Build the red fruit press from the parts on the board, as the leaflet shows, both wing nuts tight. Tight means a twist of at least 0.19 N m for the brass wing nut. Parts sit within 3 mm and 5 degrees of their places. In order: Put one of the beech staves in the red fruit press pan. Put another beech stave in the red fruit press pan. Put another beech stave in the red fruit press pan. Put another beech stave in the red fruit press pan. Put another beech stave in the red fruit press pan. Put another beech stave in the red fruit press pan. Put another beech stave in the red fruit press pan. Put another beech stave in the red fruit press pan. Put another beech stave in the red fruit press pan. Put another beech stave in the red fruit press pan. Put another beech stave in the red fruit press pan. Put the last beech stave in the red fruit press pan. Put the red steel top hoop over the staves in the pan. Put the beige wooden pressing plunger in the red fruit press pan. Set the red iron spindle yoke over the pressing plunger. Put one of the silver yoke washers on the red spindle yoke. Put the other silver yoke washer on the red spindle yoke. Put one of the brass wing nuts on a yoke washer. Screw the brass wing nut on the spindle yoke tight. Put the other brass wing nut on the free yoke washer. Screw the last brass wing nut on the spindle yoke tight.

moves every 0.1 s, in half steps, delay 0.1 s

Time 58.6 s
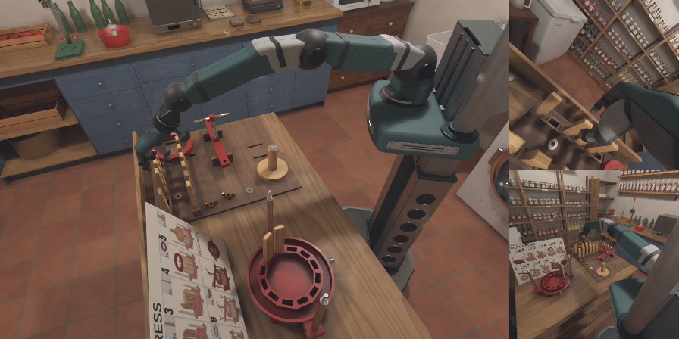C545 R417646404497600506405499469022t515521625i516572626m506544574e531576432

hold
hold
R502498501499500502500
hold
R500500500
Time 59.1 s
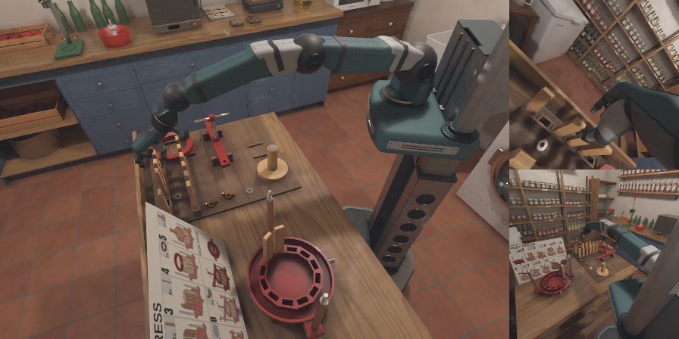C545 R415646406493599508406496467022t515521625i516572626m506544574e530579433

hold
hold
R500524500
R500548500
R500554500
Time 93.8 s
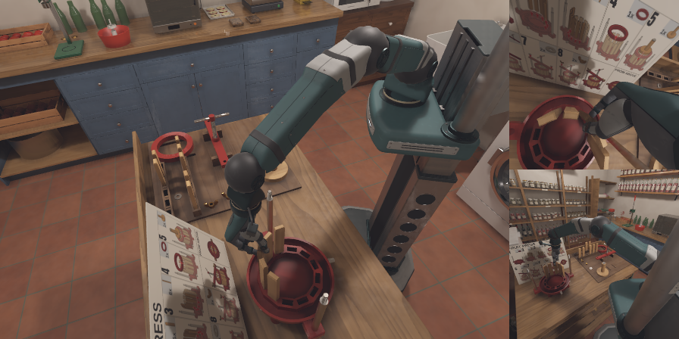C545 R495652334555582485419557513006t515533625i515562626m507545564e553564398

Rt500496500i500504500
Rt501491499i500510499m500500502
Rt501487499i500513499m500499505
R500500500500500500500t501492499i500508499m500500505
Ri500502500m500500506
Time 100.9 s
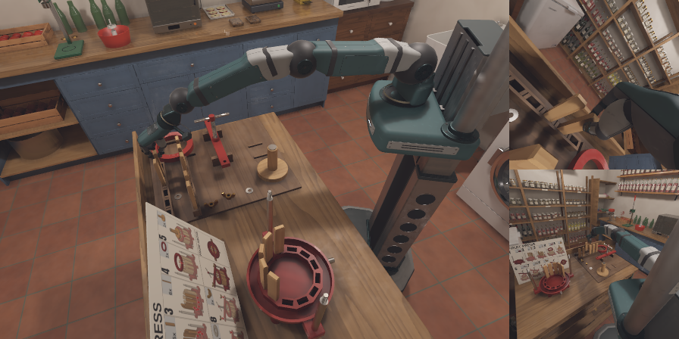C545 R408658427484598515406490467001t515534624i516556626m506543570e527586441

hold
R500484500m500500497
R500456500
R506430501
R519416503m500501498
R532410504
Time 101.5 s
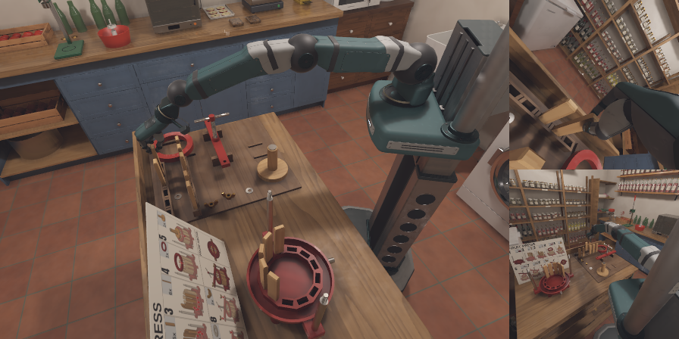C545 R408649427484597515406490467001t515533624i516556626m506543566e528580441

R541404504
R551406498
R559414487501496498500
R567428468502492496500
R571446448503488495500
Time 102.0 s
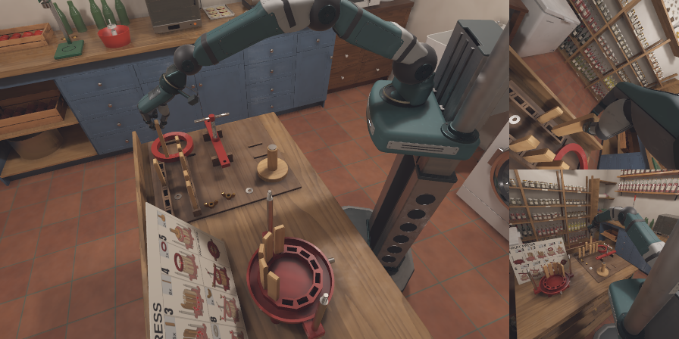C545 R420625426483597515407489466002t515533624i516556626m506544565e539553442

R573464432504484493500
R573478423505482491500
R571490418505482491500
R570496413504480493500
R570498413506480494500
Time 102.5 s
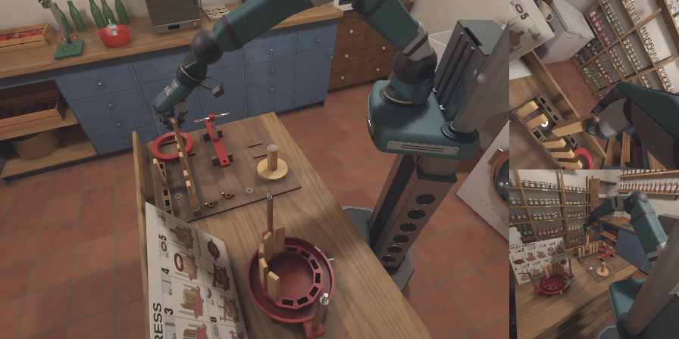C545 R439616409486598517412495453002t515533624i516556626m506544565e552538437

R570498413506478494500
R570498413506478494500
R570498413506478494500
R570498413506478494500
R571498414506478494500
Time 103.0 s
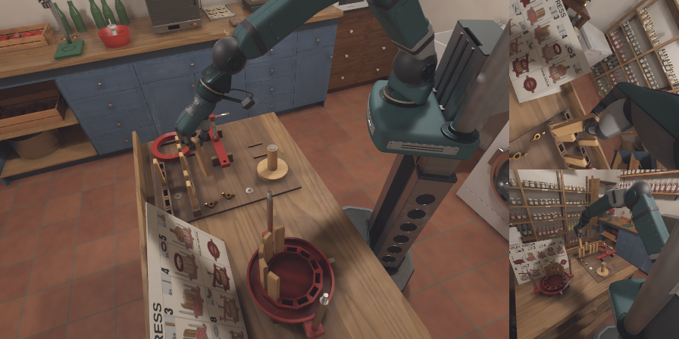C545 R458615387487597519423502436002t515533624i516556626m506544565e561532430

R571496414506478494500
R571498414506478494500
R571498414505478496500
R572498412505476496500
R572496412505476496500t502508498
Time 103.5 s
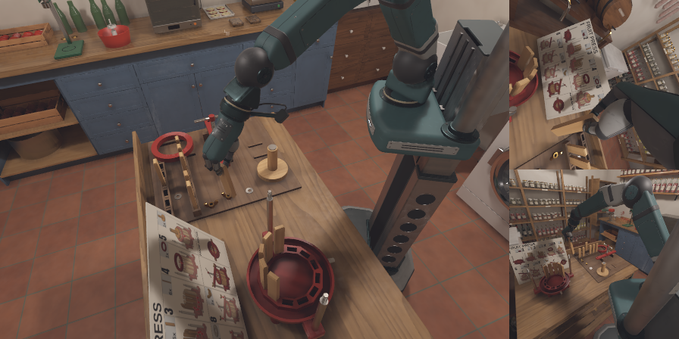C545 R476615364487597521439509421002t515533624i516556626m506544565e568530423

R571496414506476497500
R571498414506476497500
R573500414506476497500
R573498414506476497500
R573498414506478497500
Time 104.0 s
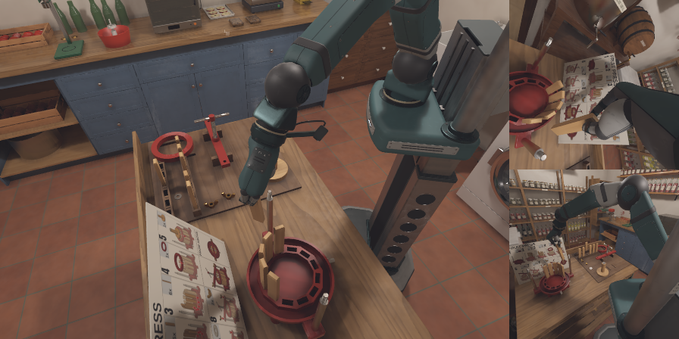C545 R495614341485596524459516410002t515533624i516556626m506544565e573531414

R570502413506478497500
R566510411505478498500
R555522409505480498500
R539538410505482498500
R517558418503488499500
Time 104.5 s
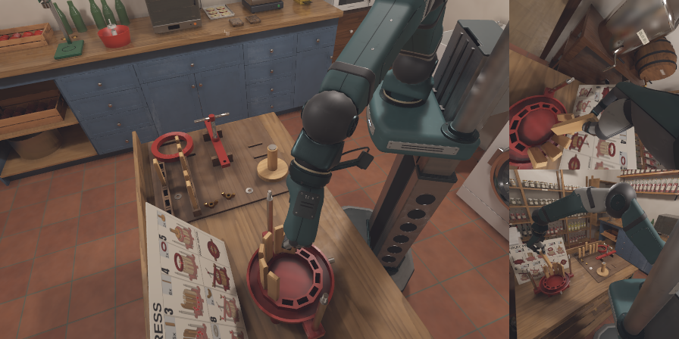C545 R512616318482595526479522405002t516533624i516556626m506544565e575538402

R491574432
R479584455
R481586476
R489576492
R495564504
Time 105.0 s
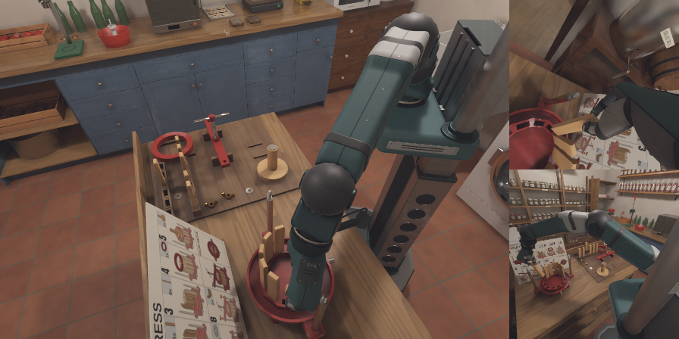C545 R511636303481595527484524404002t516533625i516556626m506544565e569557388

R498542508
R500518504
hold
hold
hold
